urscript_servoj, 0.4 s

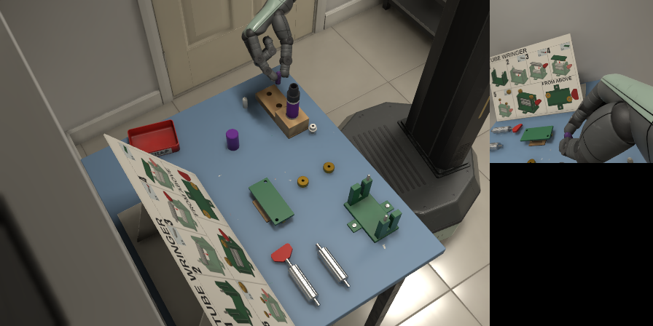R joints 9 -1 106 49 -68 7, 570 130 180, 2 79 -62, 100 -2 0, 0, tips 19 43 148, 22 69 150, 8 54 76, -13 51 68. Torso joints 832. Base. Camera 900 868 1036, -17 -53 -83, -93 37 -4
servoj([0.1632, -0.0210, 1.8429, 0.8619, -1.1953, 0.1222])
rq_move(255)
set_thumb([0.019, 0.043, 0.148])
set_index([0.022, 0.069, 0.150])
set_middle([0.008, 0.054, 0.076])
set_ring([-0.013, 0.051, 0.068])
set_torso([0.832])
set_base([0.000, 0.000, 0.0000])

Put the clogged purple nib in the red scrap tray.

servoj([0.0938, 0.0511, 1.7042, 0.6418, -0.9303, 0.3266])
set_thumb([0.020, 0.052, 0.145])
set_index([0.023, 0.061, 0.147])
set_base([0.000, 0.000, -0.0001])
